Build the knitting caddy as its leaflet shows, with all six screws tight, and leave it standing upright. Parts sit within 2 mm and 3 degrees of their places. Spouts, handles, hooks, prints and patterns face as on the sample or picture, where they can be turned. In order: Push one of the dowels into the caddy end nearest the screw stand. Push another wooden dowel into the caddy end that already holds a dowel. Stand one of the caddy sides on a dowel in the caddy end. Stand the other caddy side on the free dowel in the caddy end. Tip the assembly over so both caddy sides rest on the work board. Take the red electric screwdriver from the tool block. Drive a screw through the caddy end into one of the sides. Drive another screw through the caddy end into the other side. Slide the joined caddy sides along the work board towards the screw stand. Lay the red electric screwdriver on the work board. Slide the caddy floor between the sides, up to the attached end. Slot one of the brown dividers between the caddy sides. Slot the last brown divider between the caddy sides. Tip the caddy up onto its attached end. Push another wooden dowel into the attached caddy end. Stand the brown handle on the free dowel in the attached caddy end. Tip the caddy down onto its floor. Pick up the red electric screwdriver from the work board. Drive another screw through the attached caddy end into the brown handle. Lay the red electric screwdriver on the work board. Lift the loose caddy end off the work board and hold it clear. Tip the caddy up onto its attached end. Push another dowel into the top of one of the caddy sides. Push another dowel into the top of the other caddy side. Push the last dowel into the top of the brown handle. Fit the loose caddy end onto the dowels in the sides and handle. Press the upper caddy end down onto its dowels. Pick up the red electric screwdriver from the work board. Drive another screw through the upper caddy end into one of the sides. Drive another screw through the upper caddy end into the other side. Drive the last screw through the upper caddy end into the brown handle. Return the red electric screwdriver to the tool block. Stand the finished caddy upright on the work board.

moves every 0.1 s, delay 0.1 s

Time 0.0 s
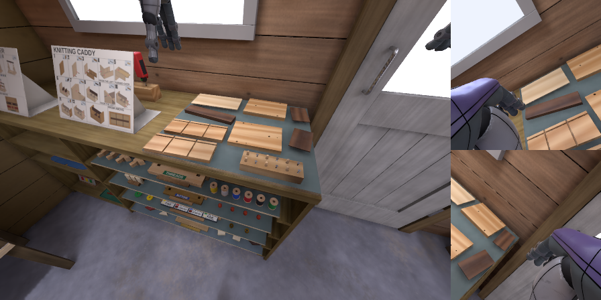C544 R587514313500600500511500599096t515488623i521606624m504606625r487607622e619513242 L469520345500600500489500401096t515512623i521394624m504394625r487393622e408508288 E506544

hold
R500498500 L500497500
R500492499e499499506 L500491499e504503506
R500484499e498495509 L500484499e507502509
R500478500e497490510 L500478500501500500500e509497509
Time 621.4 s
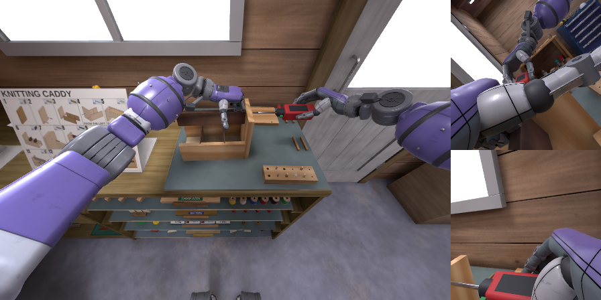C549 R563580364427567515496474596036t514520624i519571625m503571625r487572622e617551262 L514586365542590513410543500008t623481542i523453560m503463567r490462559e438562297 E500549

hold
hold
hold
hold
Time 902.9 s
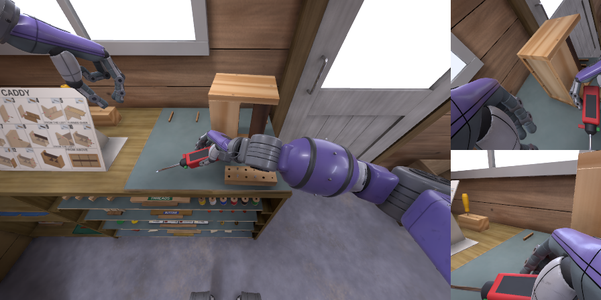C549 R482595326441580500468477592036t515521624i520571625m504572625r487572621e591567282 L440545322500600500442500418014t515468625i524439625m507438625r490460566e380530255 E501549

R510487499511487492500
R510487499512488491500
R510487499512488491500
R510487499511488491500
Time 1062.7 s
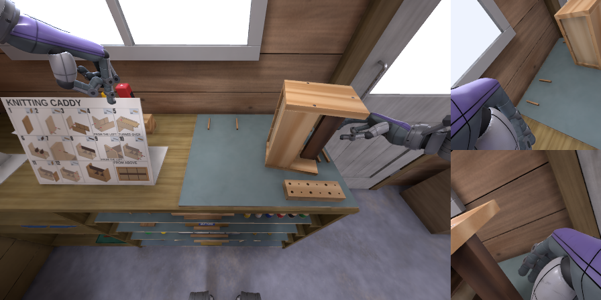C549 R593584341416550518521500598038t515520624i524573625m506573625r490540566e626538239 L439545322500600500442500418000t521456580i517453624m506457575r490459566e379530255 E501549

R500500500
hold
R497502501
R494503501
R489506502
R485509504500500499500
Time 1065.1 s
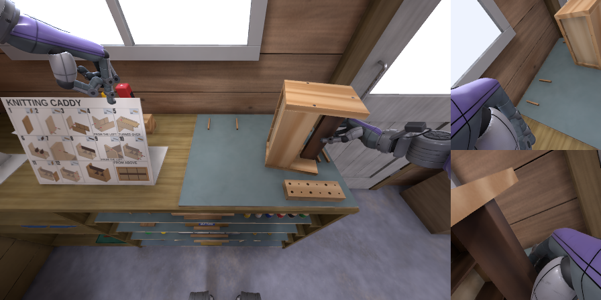C549 R582590344416551518521500598030t515524624i524569625m506569625r490540566e625541242 L439545322500600500442500418000t521456580i517453624m506457575r490459566e379530255 E501549

Rt500504500i500495500m500495500
Ri500495500m500495500
Rt500504500i500494500m500495500
Rt500504500i500494500m500495500
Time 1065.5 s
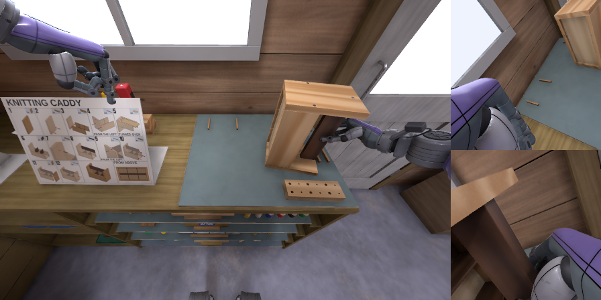C549 R582590344416551518521500598020t515528624i524563626m506563625r490540566e625541242 L439545322500600500442500418000t521456580i517453624m506457575r490459566e379530255 E501549

Rt500504500i500494500m500495500
Rt500504500i500500499m500500499
Rt501510497i499493497m500495497r500500499
Rt502523491i497487495m499489494r500500497
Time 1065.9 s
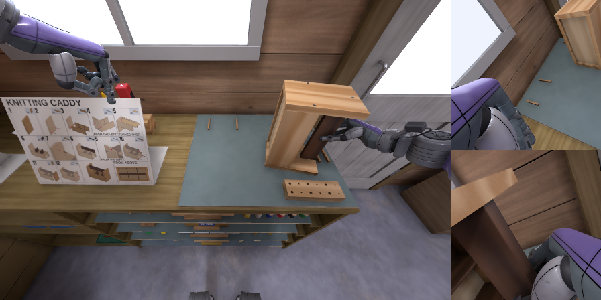C549 R582590344416551518521500598015t515531625i524561626m506561625r490540566e625541242 L439545322500600500442500418000t521456580i517453624m506457575r490459566e379530255 E501549

Rt504534484i496480492m499482491
Rt504534484i496480492r500500497
Ri497480492m499482492r500500497
Rm499483492
Rr500500497
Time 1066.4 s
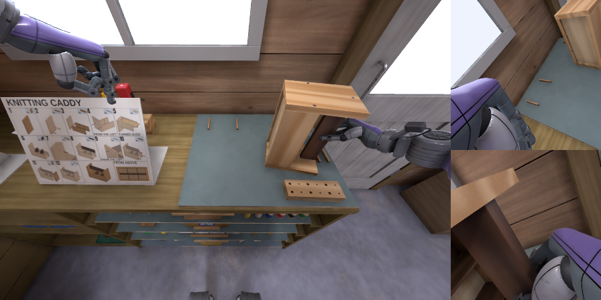C549 R582590344416551518521500598012t515533624i523559625m505560625r490540561e625541242 L439545322500600500442500418000t521456580i517453624m506457575r490459566e380530255 E501549

Rr500501497
hold
hold
Rr500501498
hold
hold
Rr500501499
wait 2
R498499501499500499500
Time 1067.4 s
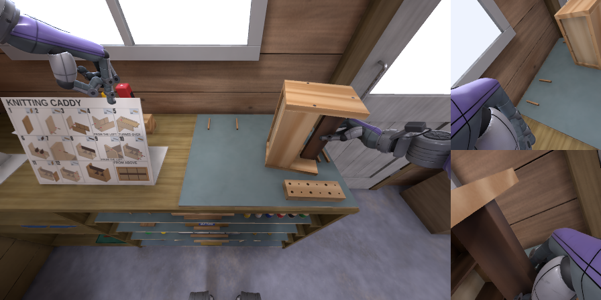C549 R582590344416551518521500598012t515533624i523559626m505560625r490542556e625541242 L439545322500600500442500418000t521456580i517453624m506457575r490459566e380530255 E501549

R494496501499500497500e500501500
R489491502498499493500e500499501
R484486503498499491500
R480480505498500489500
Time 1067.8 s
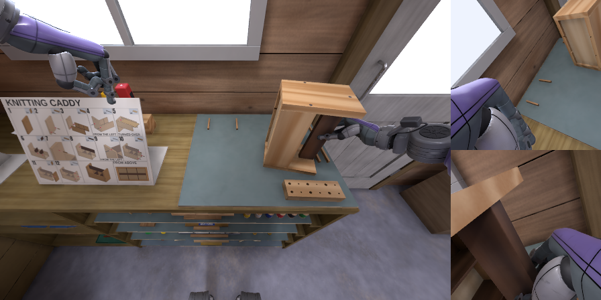C549 R578588344421559516520501598012t514533624i523559625m505560625r490542556e625540242 L439545322500600500442500418000t521456580i517453624m506457575r490459566e379530255 E501549

R479481504497500487500
R478480505497500485500
R478482506497500485500
R476483506497500486500
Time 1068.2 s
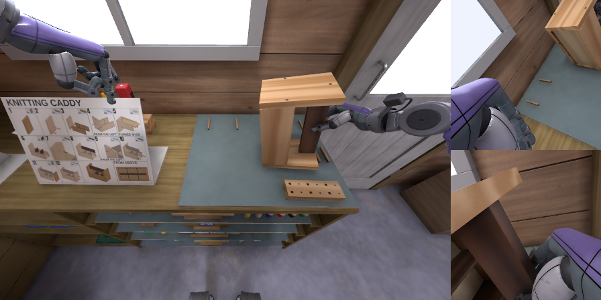C549 R569581346435574513520501598012t514533624i523559625m505559625r490542556e624537247 L439545322500600500442500418000t521456580i517453624m506457575r490459566e379530255 E501549

R474484506497500485500
R474487506497500485500
R473488507497500485500e488492531
R474491507497500485500
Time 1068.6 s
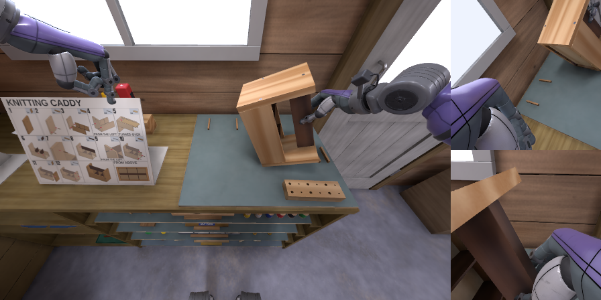C549 R559575349453587510521500598012t514532624i523559625m505559625r490542556e620534258 L439545322500600500442500418000t521456580i517453624m506457575r490459566e379530255 E501549

R473493507497500485500
R471495506496500485500
R472497506496500486500
R472500507496500485500
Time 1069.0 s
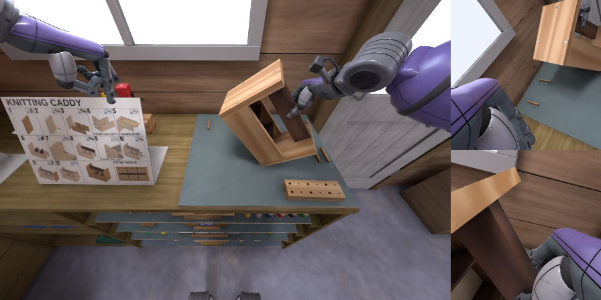C549 R547572351473596506521500598011t514532624i523559625m505559625r490542556e612531273 L439545322500600500442500418000t521456580i517453624m506457575r490459566e380530255 E501549

R472502507496500485500
R472504507496500485500e467489533
R473506507496500485500e464489531
R473508507497501485500t504535483r500501500e460491530
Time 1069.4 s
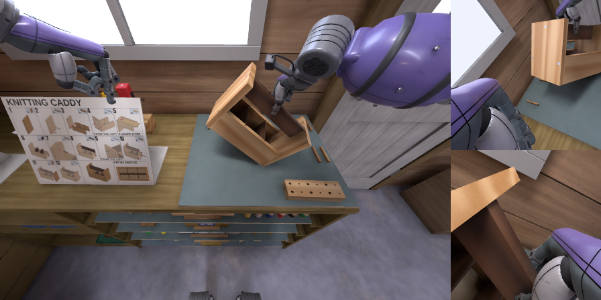C549 R536572354495600501520500598011t515532624i523559625m505559625r490542556e597526288 L440545322500600500442500418000t521456580i517453624m506457575r490459566e380530255 E501549

R474510507497501485500
R474511506496500485500
R474509506496500485500
R472503506497500486500
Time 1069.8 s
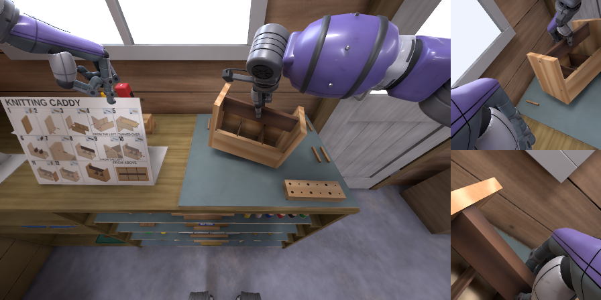C549 R525577356518598495522501598012t515532624i523559626m505559624r490543556e578525298 L439545322500600500442500418000t521456580i517453624m506457575r490459566e379530254 E501549

R471504505497500487500i497480491m501485493e453492514
R472507505497499487500e453495511
R474510506498499486500e451501509
R478512504498500487500e455506506
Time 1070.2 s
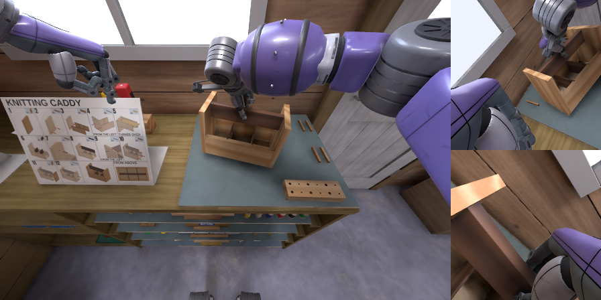C549 R514581358537592491521501598012t516532624i524558625m509559625r490543556e558524303 L439545322500600500442500418000t521456580i517453624m506457575r490459566e380530255 E501549

R482511504498500489500e461507503
R488506503498500492500e472504500
R491503501499500495500
R495502500499500497500i496482492
